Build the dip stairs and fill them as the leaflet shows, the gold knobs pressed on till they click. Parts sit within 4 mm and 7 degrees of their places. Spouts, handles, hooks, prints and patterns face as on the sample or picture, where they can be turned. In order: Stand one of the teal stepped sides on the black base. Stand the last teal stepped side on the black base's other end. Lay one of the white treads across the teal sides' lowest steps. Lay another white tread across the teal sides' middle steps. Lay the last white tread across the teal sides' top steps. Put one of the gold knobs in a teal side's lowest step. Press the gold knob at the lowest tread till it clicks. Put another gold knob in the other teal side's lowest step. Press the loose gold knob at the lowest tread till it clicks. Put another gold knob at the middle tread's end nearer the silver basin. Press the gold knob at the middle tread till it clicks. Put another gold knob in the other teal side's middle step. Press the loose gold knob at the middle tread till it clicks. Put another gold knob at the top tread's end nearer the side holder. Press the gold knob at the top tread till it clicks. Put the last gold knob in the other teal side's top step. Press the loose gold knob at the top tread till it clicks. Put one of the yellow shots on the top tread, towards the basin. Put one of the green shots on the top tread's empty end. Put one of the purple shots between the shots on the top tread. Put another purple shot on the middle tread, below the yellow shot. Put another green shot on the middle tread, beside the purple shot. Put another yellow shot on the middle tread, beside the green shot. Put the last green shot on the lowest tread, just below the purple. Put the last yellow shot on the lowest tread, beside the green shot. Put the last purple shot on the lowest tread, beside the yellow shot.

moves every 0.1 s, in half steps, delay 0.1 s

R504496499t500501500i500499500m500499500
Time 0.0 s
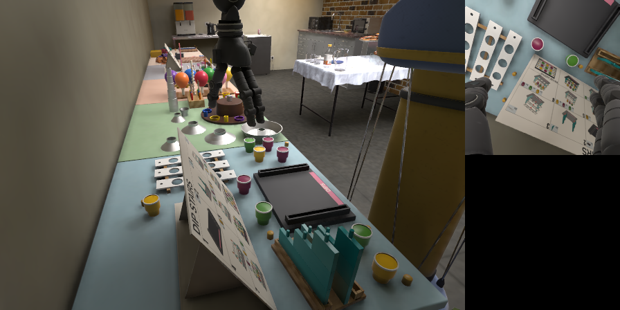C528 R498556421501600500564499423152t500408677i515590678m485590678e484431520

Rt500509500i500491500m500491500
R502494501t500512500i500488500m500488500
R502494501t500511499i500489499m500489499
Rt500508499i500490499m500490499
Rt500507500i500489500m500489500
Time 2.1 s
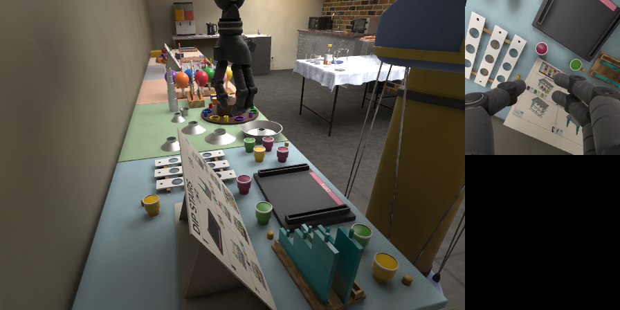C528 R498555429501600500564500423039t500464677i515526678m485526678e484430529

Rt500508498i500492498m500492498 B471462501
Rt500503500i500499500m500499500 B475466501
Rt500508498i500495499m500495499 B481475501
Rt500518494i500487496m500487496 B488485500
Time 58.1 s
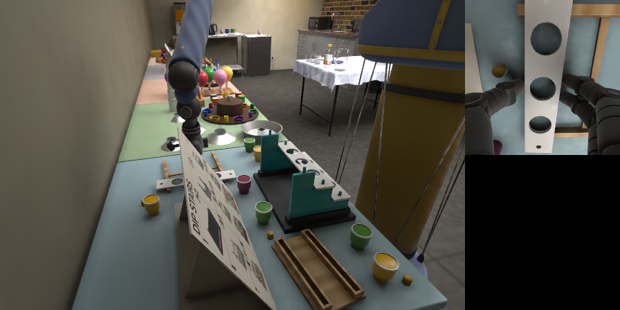C528 R464629450501600502479498598053t500461677i515537678m485537678e479472530

Rt500501500i500499500m500499500
Rt500505499i500497499m500497499
Rt500509498i500494499m500495499
Rt500511497i500492498m500493498
hold
R502486501t500510497i500491498m500492498
R502470501t500510498e499484504
R502448499e498470508
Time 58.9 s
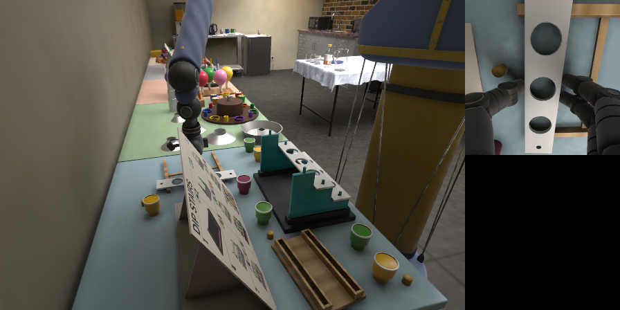C528 R464629450501600502479498598049t500464676i515535678m485536678e479472531

R505430497
R507410496500504500500
R513394498500506500500
R525388493500514500500
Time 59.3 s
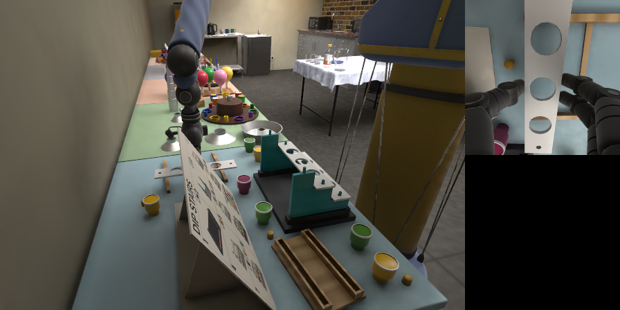C528 R465615450500600501480499598049t500464676i515535678m485535678e479464535

R535392488500520500500e499452518
R549408482501528498500
R557428477502534499500
R561450477502538499500
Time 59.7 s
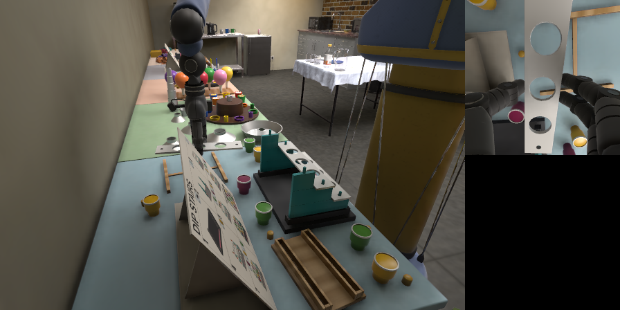C528 R471594448500600501493499600049t500464676i515535678m485535678e479454540

R563468477501538498500
R563478479501538498500
R563480479500536500500e499500481
R561480477500536500500
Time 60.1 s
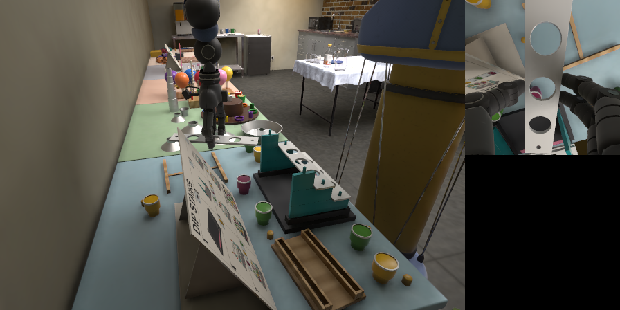C528 R484587443501600501521499598049t500464676i515535678m485535678e479453539

R561480477500538500500
R563480477501538498500
R563482477501536498500
R561480479500536500500
